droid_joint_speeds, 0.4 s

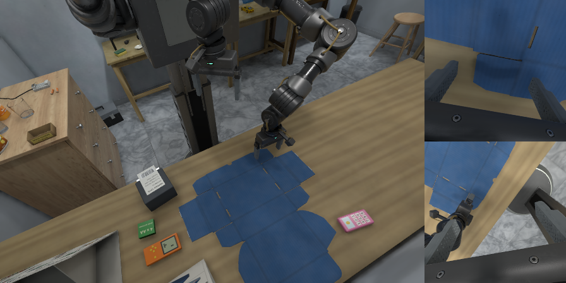R joints 121 8 -105 122 -64 20 -110, 393 -53 399, 0 1 -100, -71 -71 0, 107. L joints 69 18 -111 93 -61 -20 162, 436 128 47, 0 -4 -100, -1 -100 4, 100. Torso joints 870. Base. Camera 849 -246 762, -62 20 -76, 43 89 -11

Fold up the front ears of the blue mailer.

[-0.31, 0.07, -0.14, 0.02, -0.04, -0.35, 1.85, 0.03, -0.01, -0.01, 0.00, -0.03, 0.01, 0.01, 0.00, 0.09, 0.000, 0.000, 0.000, 0.000]
